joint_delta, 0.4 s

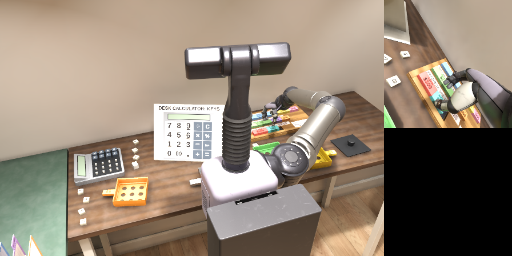R joints 111 60 42 67 -49 -32 -27, 587 -394 92, 0 2 -100, 97 22 0, 37, tips 13 15 104, 20 64 105, 6 63 105, -8 35 51. Torso joints 826. Base. Camera -548 261 995, 78 -21 -59, -29 -96 -5

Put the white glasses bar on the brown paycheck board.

R486562610637542333166501t500500500i500500500m500501500r500499504 B500500500
